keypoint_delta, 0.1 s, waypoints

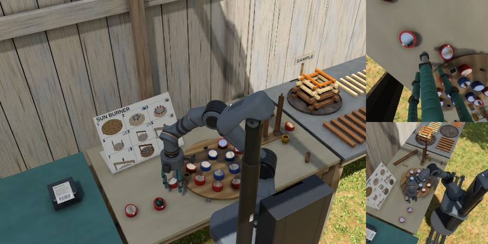R -92 1324 1226, 1 100 0, -61 1 80, 64. Base. Camera 1409, -3 62 79, 100 4 0

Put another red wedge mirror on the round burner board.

R451510460458500479538500521 B500500500
